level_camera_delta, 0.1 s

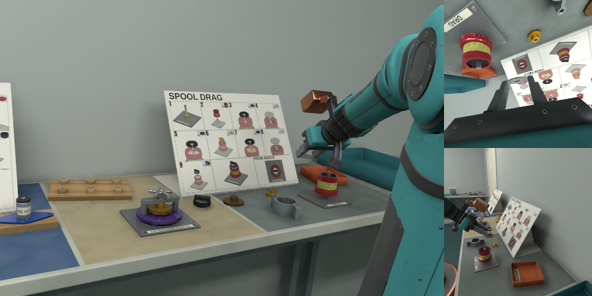R 259 237 1087, -26 60 75, -95 -1 -32, 40. Camera 376, 2 22 98, 100 -10 0

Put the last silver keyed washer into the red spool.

R564513518496503498490
